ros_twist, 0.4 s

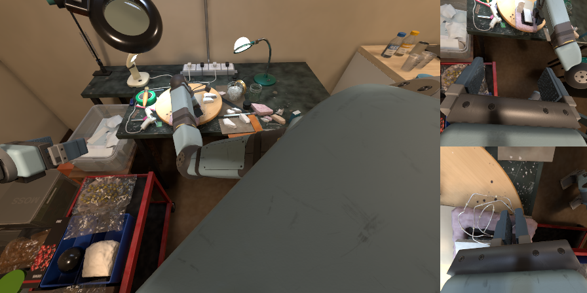R 640 -465 842, -31 -25 -92, -88 45 17, 10. L 567 16 1088, 40 -75 -53, -83 -54 14, 94. Camera 118 -55 1406, 42 -45 -79, -74 -68 0

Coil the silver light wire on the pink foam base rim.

right_twist: {linear: {x: -0.005, y: 0.006, z: 0.066}, angular: {x: 0.00, y: 0.00, z: 0.00}}
right_gripper: {position: 0.010}
left_twist: {linear: {x: 0.000, y: 0.000, z: 0.000}, angular: {x: 0.00, y: 0.00, z: 0.00}}
left_gripper: {position: 0.094}
